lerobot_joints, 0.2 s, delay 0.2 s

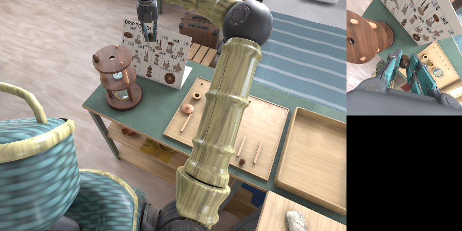R joints 126 20 52 77 129 78 35, 857 -74 398, -1 0 -100, 11 -99 0, 23. Torso joints 688. Camera 0 -215 1065, 54 3 -84, 3 -100 -2
{"j1.pos": 125.7, "j2.pos": 19.7, "j3.pos": 52.2, "j4.pos": 77.4, "j5.pos": 129.2, "j6.pos": 78.2, "j7.pos": 35.4, "grip.pos": 21, "t1.pos": 687.8}

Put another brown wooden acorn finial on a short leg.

{"j1.pos": 124.0, "j2.pos": 10.8, "j3.pos": 55.3, "j4.pos": 68.3, "j5.pos": 131.8, "j6.pos": 81.4, "j7.pos": 37.1, "grip.pos": 0, "t1.pos": 687.8}
